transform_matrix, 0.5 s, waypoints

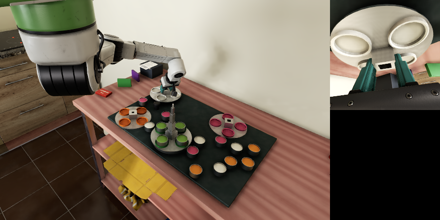R 920 265 64, 22 53 -82, -92 39 0, 38. Base. Camera 165 -450 684, 58 55 -59, 70 -71 2
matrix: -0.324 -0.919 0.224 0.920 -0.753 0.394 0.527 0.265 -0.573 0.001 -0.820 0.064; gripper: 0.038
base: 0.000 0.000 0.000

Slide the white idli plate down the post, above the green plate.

matrix: -0.680 -0.560 0.473 0.891 -0.459 0.828 0.321 0.227 -0.571 0.002 -0.821 0.151; gripper: 0.028
